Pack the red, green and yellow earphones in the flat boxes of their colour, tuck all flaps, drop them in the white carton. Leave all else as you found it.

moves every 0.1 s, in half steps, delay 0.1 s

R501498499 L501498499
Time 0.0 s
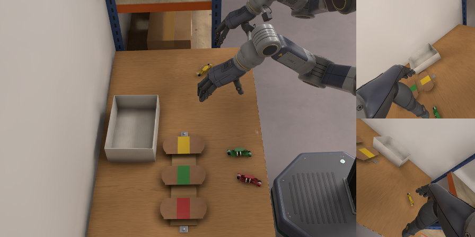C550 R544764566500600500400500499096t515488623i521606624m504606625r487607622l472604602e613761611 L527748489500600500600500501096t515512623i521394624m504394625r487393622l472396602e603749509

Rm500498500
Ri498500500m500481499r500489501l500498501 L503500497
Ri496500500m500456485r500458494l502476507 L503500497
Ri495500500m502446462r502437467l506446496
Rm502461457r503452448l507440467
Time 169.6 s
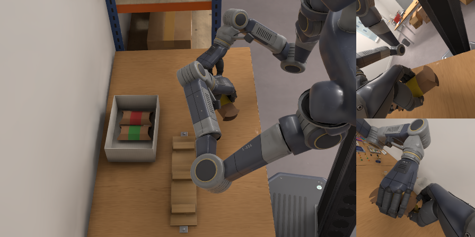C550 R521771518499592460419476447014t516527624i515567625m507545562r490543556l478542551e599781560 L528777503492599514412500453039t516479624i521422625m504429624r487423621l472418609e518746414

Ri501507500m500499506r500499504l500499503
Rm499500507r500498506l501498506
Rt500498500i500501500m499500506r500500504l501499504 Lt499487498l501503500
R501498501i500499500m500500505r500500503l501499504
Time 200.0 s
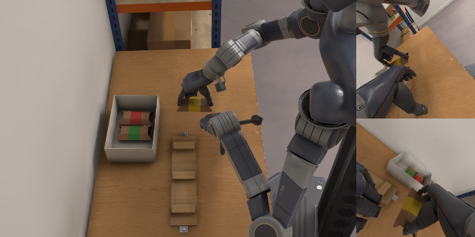C550 R504781507501600501400501505063t515493624i515598625m506545563r490542557l478541551e561761570 L525785473500600500519500402084t515503624i521404625m504404625r487403621l473404606e553764381

R400496448e433464448
R400496448500498503500e438462445
R400496448e443460441
R400498448e447458434
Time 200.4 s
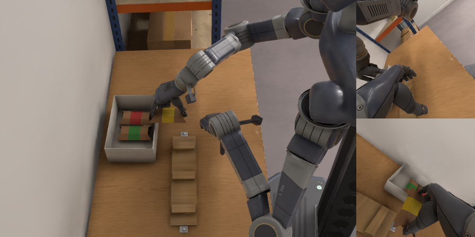C550 R481780495501600501400501504063t515493624i515598625m506545563r490542557l478541551e546752559 L525785473500600500519500402084t515503624i521404625m504404625r487403621l473404606e553764381

R397498448e452456427
R401496452500498503500
R422496463
R447498475
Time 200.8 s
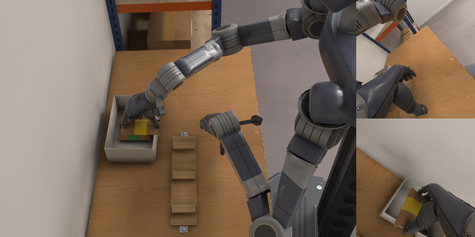C550 R460779483501600501400501503063t515493624i515598625m506545563r490542557l478541551e535742543 L525785473500600500519500402084t515503624i521404625m504404625r487403621l473404606e553764381

R473498492
hold
hold
R501500504
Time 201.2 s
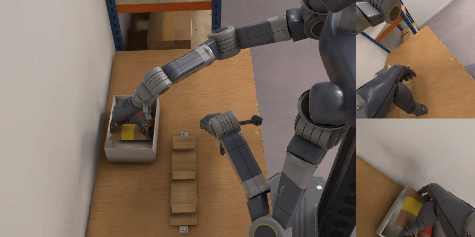C550 R452779479501600501400501503063t515493624i515598625m506545563r490542557l478541551e532739536 L525785473500600500519500402084t515503624i521404625m504404625r487403621l473404606e553764381

hold
hold
R501520504
R501544507
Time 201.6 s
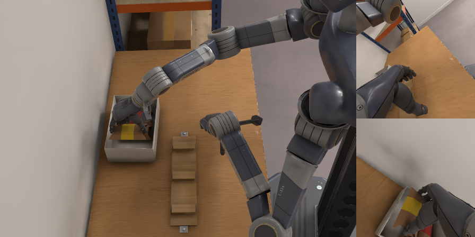C550 R452780479500600501400500503063t515493624i515598625m506545563r490542557l478541551e532739536 L525785473500600500519500402084t515503624i521404625m504404625r487403621l473404606e553764381

R501560507500502503500
R504566504
R504566502e509520495
R503560500
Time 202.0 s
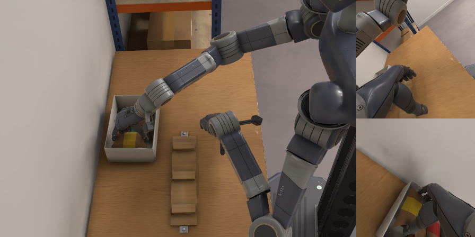C550 R452793480499600501400499504063t515493624i515598625m506545563r490542557l478541551e535745536 L525785473500600500519500402084t515503624i521404625m504404625r487403621l473404606e553764381

R501546501
R503534503
R503518503
hold
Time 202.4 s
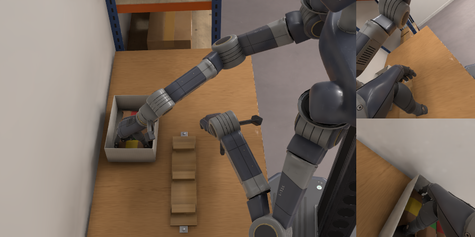C550 R452803480499600501400499504063t515493624i515598625m506545563r490542557l478541551e536748534 L525785473500600500519500402084t515503624i521404625m504404625r487403621l473404606e553764381

hold
hold
Rt501521503i501479502
Rt500501500i500500501
Rt500499500i500501500
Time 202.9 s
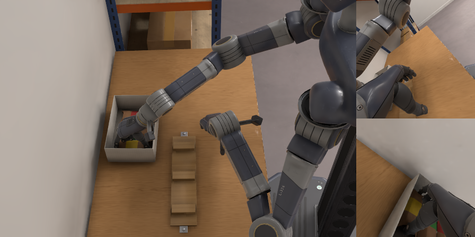C550 R452803480499600501400499504064t515492624i515599625m506545563r490542557l478541551e536748534 L525785473500600500519500402084t515503624i521404625m504404625r487403621l473404606e553764381

R503500500t500498500i500501500
Rt500498500i500501500
hold
hold
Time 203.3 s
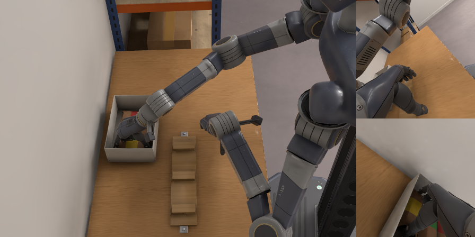C550 R452803480499600501400499504071t514488623i515603625m506545563r490542557l478541551e536748534 L525785473500600500519500402084t515503624i521404625m504404625r487403621l473404606e553764381

hold
Ri500498501
hold
R501490501t500502501i500497501
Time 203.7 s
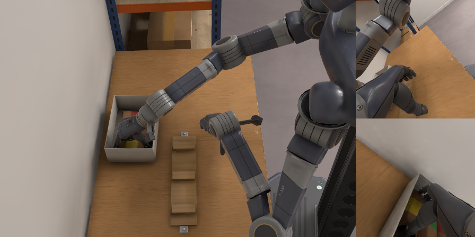C550 R452803480499600501400499504071t514488623i515603625m506545563r490542557l478541551e536748534 L525785473500600500519500402084t515503624i521404625m504404625r487403621l473404606e553764381

R501472501t501502501
R501450501
R501438501
R501426501
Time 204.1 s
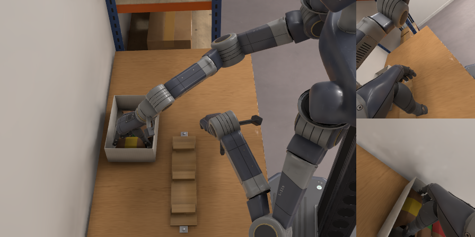C550 R452796480499600501400499504070t515488623i515602625m506545563r490542557l478541551e536746535 L525785473500600500519500402084t515503624i521404625m504404625r487403621l473404606e553764381

R503414500e484462509
R504408502
R503406503
R501426501t499502501
